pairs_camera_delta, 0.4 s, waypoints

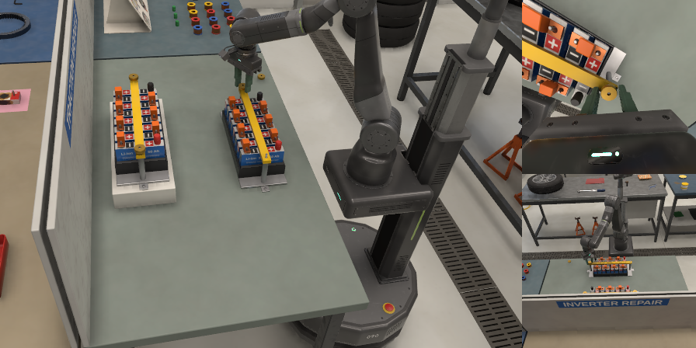R -60 -294 1701, -8 72 69, -72 -52 46, 36. Base. Camera 1067, 8 -73 -68

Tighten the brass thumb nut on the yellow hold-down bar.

position x=+0 y=+0 z=+0 rotation rx=+4.0 ry=-36.9 rz=-34.9 | base forward=+0 left=+0 turn_left=+0.0
